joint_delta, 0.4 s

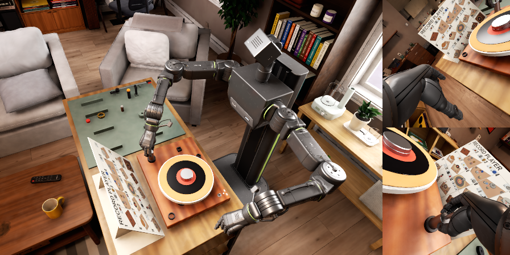R joints 93 26 -98 79 86 -47 12, 620 -23 105, 1 0 -100, 71 70 1, 19, tips 13 23 104, 20 54 105, 5 54 105, -8 35 47, -18 36 43. L joints 96 83 -88 90 100 -63 -15, 515 460 177, -1 0 -100, -94 35 0, 53, tips 13 6 105, 13 -84 105, 5 -37 62, -8 -33 55, -18 -33 50. Torso joints 643. Base. Camera 853 689 1067, -37 -58 -73, -88 48 6

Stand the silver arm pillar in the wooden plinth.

R490498498496495507499485t501515496i499492498m500493497r500499501l500500500 L500500500500500500500499t500500500i499500500m500500500r500500500l501500500 B500500500
